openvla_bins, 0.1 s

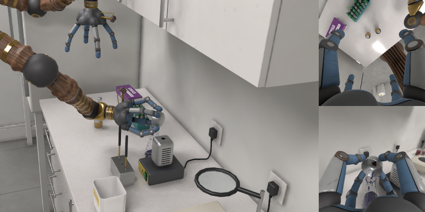R -11 52 1564, 98 12 -13, -16 93 -33, 61, tips 0 -40 179, 41 0 179, 0 41 179, -40 0 178. L -308 -269 1736, -6 90 43, 40 42 -82, 195, tips 0 110 179, 110 0 179, 0 -110 179, -110 0 179. Camera 904, 6 -90 -43

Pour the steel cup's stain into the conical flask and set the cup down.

127 128 128 127 130 125 60 128 128 128 128 128 128 128 128 128 128 128 128 128 128 128 128 128 128 255 128 128 128 128 128 128 128 128 128 128 128 128
